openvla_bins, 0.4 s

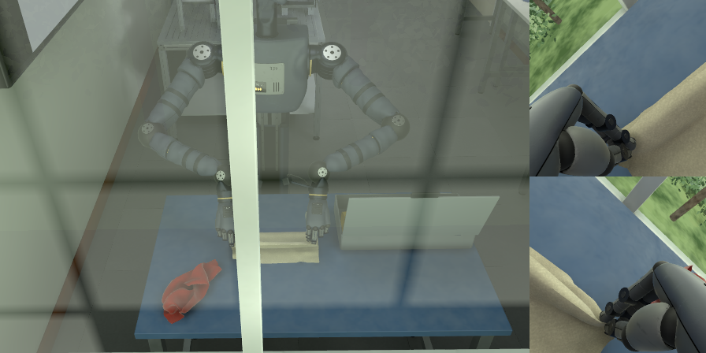R -99 213 1735, 2 79 61, 8 60 -79, 0, tips 15 42 125, 26 48 125, 5 48 125, -10 43 56, -22 42 51. L 153 203 1740, 2 80 61, 9 -60 79, 0, tips 16 -41 125, 25 -45 124, 6 -51 126, -10 -43 56, -22 -42 51. Base. Camera 1272, -2 -80 -60

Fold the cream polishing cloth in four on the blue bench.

128 147 131 128 128 128 0 128 128 128 128 128 128 128 128 128 128 128 128 128 128 128 128 147 131 128 128 128 0 128 128 128 128 128 128 128 128 128 128 128 128 128 128 128 128 128 128
